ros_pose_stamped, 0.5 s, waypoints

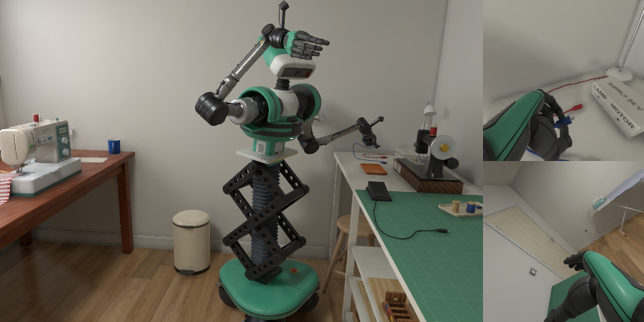R 425 -420 621, 94 27 -20, 26 -96 -9, 96, tips 15 -12 123, 21 106 124, 4 106 125, -13 107 122, -28 104 102. L 286 737 77, 45 24 -86, 47 -88 0, 1, tips 17 -35 105, 19 -57 107, 6 -45 63, -10 -43 56, -22 -42 50. Base. Camera 949 -1546 555, -57 78 -25, 80 59 1
right_pose: {position: {x: 0.4254, y: -0.4203, z: 0.6207}, orientation: {x: -0.771, y: -0.072, z: -0.622, w: 0.117}}
right_gripper: {position: 0.0960}
right_thumb: {thumb_x: 0.0150, thumb_y: -0.0120, thumb_z: 0.1231}
right_index: {index_x: 0.0211, index_y: 0.1056, index_z: 0.1242}
right_middle: {middle_x: 0.0040, middle_y: 0.1063, middle_z: 0.1253}
right_ring: {ring_x: -0.0125, ring_y: 0.1067, ring_z: 0.1216}
right_little: {little_x: -0.0281, little_y: 0.1044, little_z: 0.1022}
left_pose: {position: {x: 0.2858, y: 0.7368, z: 0.0770}, orientation: {x: -0.936, y: -0.234, z: -0.257, w: 0.064}}
left_gripper: {position: 0.0009}
left_thumb: {thumb_x: 0.0174, thumb_y: -0.0347, thumb_z: 0.1055}
left_index: {index_x: 0.0186, index_y: -0.0566, index_z: 0.1071}
left_middle: {middle_x: 0.0063, middle_y: -0.0447, middle_z: 0.0629}
left_ring: {ring_x: -0.0098, ring_y: -0.0428, ring_z: 0.0556}
left_little: {little_x: -0.0222, little_y: -0.0416, little_z: 0.0503}
base: {forward: 0.0000, left: 0.0000, turn_left: 0.000}

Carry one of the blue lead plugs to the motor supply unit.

right_pose: {position: {x: 0.4252, y: -0.4205, z: 0.6209}, orientation: {x: -0.770, y: -0.071, z: -0.623, w: 0.117}}
left_pose: {position: {x: 0.3361, y: 0.7509, z: 0.0204}, orientation: {x: -0.947, y: -0.249, z: -0.194, w: 0.054}}
left_gripper: {position: 0.0000}
left_thumb: {thumb_x: 0.0200, thumb_y: -0.0516, thumb_z: 0.0955}
left_index: {index_x: 0.0226, index_y: -0.0397, index_z: 0.0952}
left_middle: {middle_x: 0.0063, middle_y: -0.0447, middle_z: 0.0630}
left_ring: {ring_x: -0.0099, ring_y: -0.0428, ring_z: 0.0555}
left_little: {little_x: -0.0218, little_y: -0.0416, little_z: 0.0503}
